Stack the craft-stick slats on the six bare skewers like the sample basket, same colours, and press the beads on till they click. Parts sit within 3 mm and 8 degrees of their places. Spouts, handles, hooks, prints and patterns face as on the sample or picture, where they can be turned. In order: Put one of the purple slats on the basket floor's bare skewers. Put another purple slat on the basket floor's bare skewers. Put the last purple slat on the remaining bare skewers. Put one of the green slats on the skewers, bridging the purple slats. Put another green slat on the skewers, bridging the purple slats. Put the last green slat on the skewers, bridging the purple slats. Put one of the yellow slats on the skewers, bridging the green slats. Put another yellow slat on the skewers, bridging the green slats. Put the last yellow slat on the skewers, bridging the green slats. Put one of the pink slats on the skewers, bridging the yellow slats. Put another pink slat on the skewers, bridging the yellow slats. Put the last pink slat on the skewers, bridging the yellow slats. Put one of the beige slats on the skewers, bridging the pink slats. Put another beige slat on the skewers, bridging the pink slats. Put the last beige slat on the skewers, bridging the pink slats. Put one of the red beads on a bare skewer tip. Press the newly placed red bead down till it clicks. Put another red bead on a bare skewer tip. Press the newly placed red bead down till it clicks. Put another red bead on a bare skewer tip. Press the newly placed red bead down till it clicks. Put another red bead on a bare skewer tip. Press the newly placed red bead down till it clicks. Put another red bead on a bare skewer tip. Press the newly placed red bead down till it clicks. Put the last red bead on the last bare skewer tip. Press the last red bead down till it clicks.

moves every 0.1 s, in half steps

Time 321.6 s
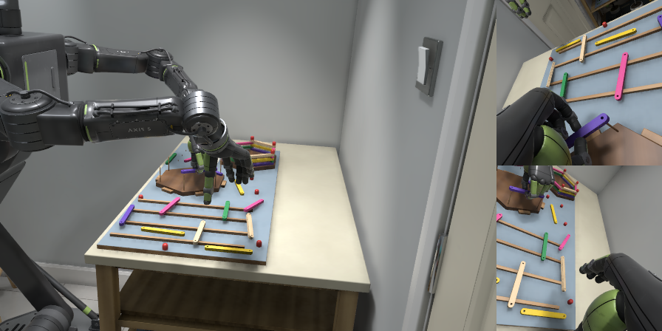C521 R491601475503600506544493590096t515488623i521606624m504606625r487607622l472604602e408561444 L469628563499600500460499592001t518465606i518442608m507456568r490458560l479460554e425561649

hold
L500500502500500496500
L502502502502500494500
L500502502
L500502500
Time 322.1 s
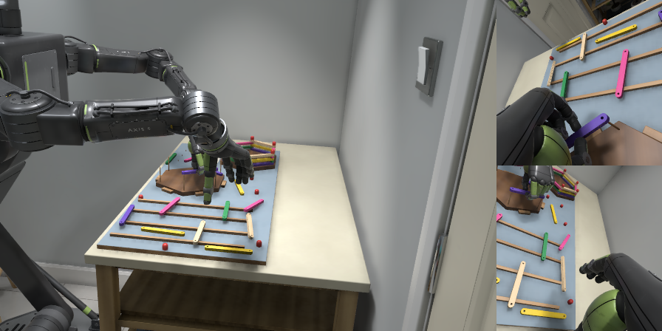C521 R491601475503600506544493590096t515488623i521606624m504606625r487607622l472604602e408561444 L470629563501600501460499592001t518465606i518442608m507456568r490458560l479460554e425561649

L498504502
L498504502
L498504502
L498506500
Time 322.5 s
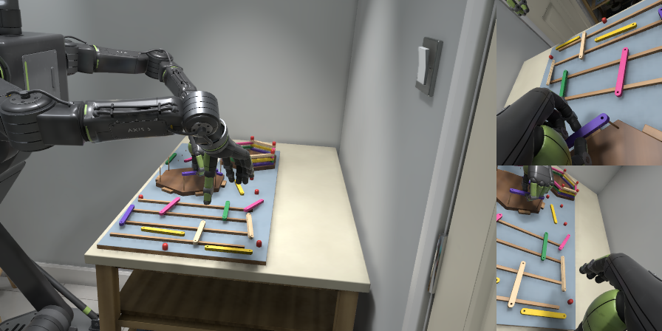C521 R491601475503600506544493590096t515488623i521606624m504606625r487607622l472604602e408561444 L470630563501600501460499592001t518465606i518442608m507456568r490458560l479460554e425562649

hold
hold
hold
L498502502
